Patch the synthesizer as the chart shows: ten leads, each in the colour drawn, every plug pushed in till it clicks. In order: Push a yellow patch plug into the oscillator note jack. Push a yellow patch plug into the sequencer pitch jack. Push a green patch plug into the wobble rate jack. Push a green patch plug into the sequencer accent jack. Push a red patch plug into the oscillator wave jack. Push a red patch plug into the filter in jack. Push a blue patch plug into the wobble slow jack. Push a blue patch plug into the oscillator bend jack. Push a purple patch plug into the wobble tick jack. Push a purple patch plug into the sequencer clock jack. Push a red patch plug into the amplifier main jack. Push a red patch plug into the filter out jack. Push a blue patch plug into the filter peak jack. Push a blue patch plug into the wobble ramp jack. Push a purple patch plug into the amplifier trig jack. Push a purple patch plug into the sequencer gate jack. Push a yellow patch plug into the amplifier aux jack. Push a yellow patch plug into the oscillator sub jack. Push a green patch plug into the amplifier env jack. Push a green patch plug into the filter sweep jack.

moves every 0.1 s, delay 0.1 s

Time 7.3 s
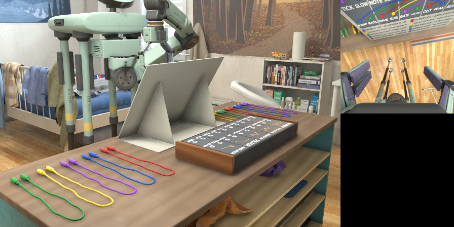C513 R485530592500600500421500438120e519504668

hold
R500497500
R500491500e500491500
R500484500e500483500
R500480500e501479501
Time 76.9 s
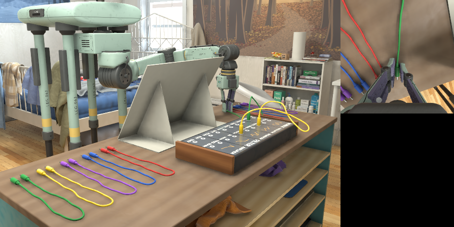C513 R563579618500600500408500461011e497529679

R500450499499475498500e495469496
R503447495498466498500e497466492
R508453488498462498500e503469487
R516467477498461497500e512473479
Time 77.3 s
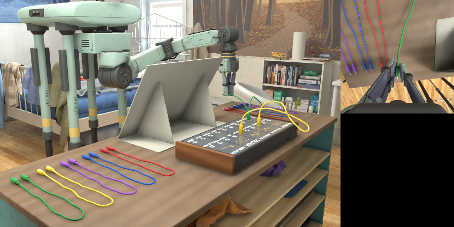C513 R563560617503600498428501430011e495518677

R523479465499460497500e520476470
R529488457500459497500e526479462
R532492452500459496500e531484456
R532495451501460495500e535498454
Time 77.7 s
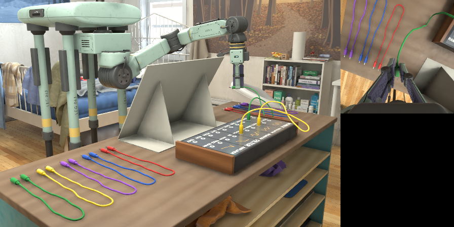C513 R573551602507600500477502403011e503508665

R532496451501460495500e534502450
R533497451501460496500e529497444
R533496452500460495500e524492439
R531495453500462495500
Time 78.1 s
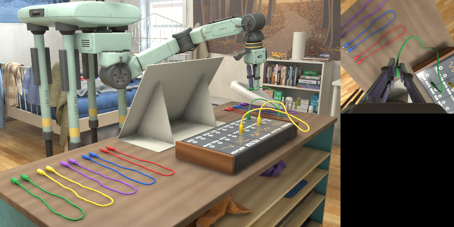C513 R586549582510599507533503406011e516506644

R529496457501465495500
R523498466501472496500
R516499476500480497500
R508500489500490498500
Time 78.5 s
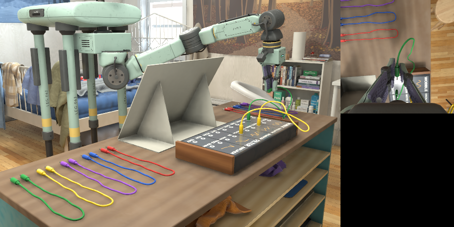C513 R597548566511599513571501430011e523506618

R503500497
hold
R500500501500500499500
hold
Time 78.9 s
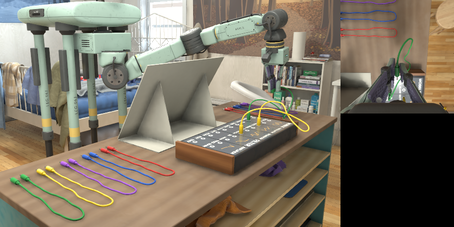C513 R598548564511599513575500434011e524507613

hold
R498512500
R495527500e502507513
R491543500e503512519
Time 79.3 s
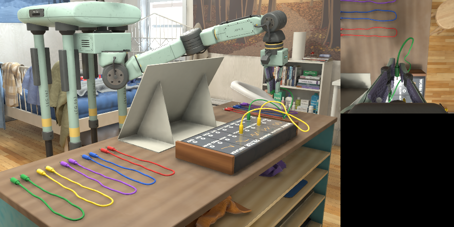C513 R597551564512598513575500434011e524507615

R489549500e504515520
R491545499e504516515
R495533498
R495518496
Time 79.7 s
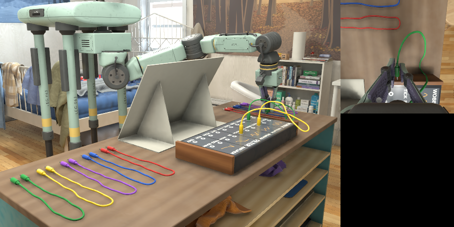C513 R594569564512598513575500434011e525513622

R495505495
R496497496
R497494497
R497492496
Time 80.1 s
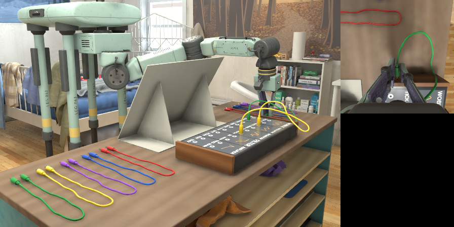C513 R592571563512598513575500434011e526515623

R496491495
R496491494
R495491493
R494492492
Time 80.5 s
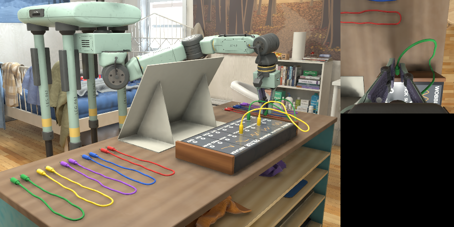C513 R591568561512598514575500434011e526513622

R494494492
R494496493
R494498494500500501494
R495498495500500501494
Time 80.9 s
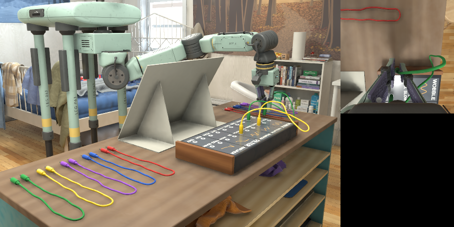C513 R589566558512598513575500434011e525512621

R498499497499500500494
R499499498499500500500
R500498499
R500490499e498493497
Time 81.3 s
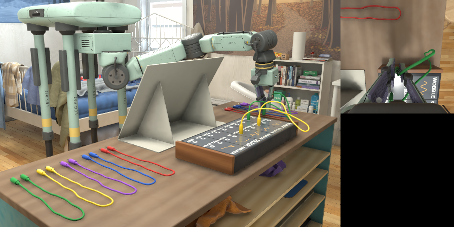C513 R588565558512598513575500434010e525512621

R500478500e496487496
R500461500e494482493
R498450498e493480488
R490447490e492478484
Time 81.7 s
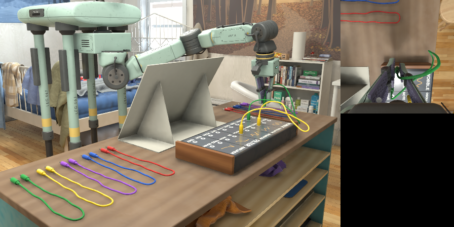C513 R588554558511599513575500434010e524508619

R479454479e492479481
R467472467e493483482
R459488458e495489483
R454498454e497493482
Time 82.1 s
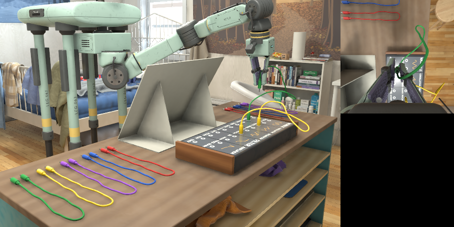C513 R578539548512598513575500434010e521500613

R454500454e497495479
R453501454e497495476
R453503454e500503473
R456514456e505513474
